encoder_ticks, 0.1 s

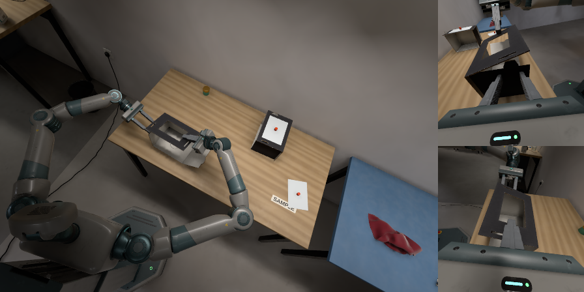R joints 86 61 -71 100 -55 61 -42, 637 -212 196, 20 80 -56, 97 -24 0, 0. L joints 90 32 -93 77 -27 62 -79, 660 2 125, -22 -87 -44, -97 25 0, 50. Torso joints 547. Base. Camera 146 -432 1214, 44 3 -90, 29 -95 11
3027,2737,1235,3185,1423,2738,1572,0,3071,2413,988,2919,1737,2748,1150,50,547,0,0,2048

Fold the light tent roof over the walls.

3017,2740,1234,3191,1419,2728,1568,0,3068,2411,988,2917,1736,2748,1147,50,547,0,0,2048
